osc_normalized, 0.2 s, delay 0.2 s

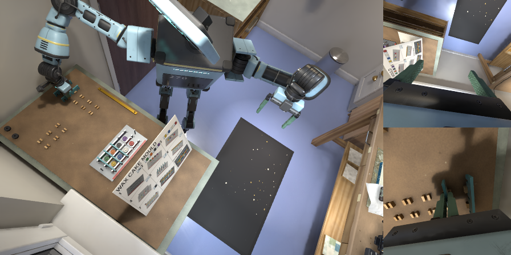R 162 -653 883, 1 0 -100, -53 -85 0, 5. L 402 325 1279, 29 -17 -94, 51 86 0, 110. Base. Camera 783 -131 1974, -40 16 -90, -1 98 18

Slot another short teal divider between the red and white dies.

[0.036, 0.053, 0.164, 0.000, -0.001, 0.055, 1.00, 0.000, 0.000, 0.000, 0.000, 0.000, 0.000, -1.00, 0.000, 0.000, 0.000]
